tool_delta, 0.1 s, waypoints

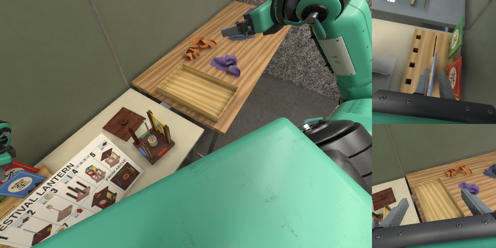R 160 207 483, -40 53 75, 79 -22 57, 110. L -701 580 140, -35 79 -50, -82 0 57, 20. Base. Camera 800, 0 84 54, 100 0 0

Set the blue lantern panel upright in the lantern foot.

R500500500500500500500 L495500509500500500510 B501500500
